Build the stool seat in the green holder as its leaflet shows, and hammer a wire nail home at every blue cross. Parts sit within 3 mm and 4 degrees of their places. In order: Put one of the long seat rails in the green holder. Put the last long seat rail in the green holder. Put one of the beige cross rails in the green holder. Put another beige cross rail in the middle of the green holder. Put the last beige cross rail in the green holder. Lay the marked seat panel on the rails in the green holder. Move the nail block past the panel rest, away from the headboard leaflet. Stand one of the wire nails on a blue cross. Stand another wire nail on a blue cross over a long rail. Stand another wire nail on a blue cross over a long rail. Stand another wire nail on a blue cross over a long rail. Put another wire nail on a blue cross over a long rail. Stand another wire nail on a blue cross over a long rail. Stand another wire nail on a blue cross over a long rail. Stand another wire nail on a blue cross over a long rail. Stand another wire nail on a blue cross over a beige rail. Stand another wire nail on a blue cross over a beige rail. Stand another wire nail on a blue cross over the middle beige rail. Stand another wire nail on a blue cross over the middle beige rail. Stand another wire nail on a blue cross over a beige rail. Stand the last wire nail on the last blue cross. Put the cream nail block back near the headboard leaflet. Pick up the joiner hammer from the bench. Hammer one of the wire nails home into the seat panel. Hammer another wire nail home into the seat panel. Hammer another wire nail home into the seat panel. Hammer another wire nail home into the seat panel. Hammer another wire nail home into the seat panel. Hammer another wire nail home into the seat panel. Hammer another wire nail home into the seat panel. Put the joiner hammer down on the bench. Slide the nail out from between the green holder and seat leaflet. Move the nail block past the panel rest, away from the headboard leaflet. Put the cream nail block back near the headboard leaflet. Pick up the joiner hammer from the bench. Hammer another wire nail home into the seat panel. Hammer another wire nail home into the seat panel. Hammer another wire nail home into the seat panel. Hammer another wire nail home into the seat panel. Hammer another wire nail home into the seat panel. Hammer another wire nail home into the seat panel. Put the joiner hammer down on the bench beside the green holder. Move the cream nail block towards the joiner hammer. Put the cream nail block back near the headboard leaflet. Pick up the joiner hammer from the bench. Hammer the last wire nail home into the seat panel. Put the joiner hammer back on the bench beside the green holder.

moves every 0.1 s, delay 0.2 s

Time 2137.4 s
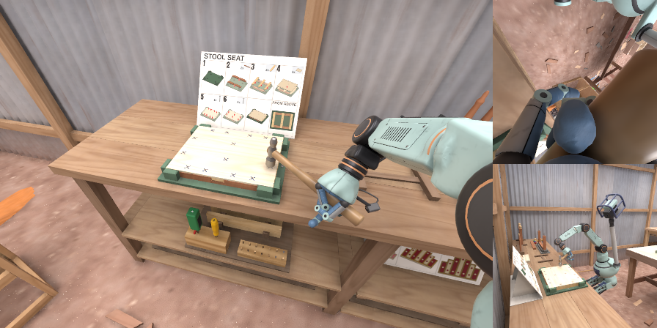C541 R538609325446573458448432449025t500499637i485490579m537478558e560531272 E514541

R498582489472504489500
R499544498485502495500
R502427510523496508500m443528461
R500442503513496504500
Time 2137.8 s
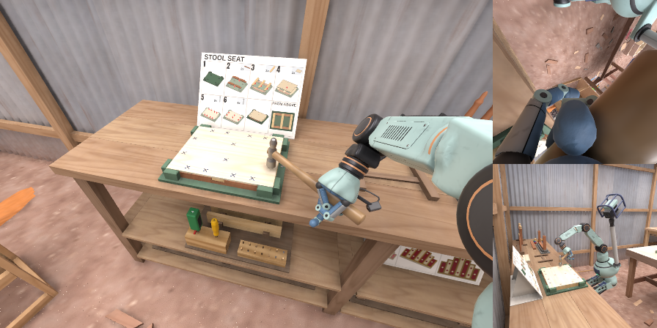C541 R538609325447573456446431451025t500499636i485490578m537478559e560531273 E514541

R499550492481503492500
R498576494474504491500
R500473505508498504500
R503421505522496507500
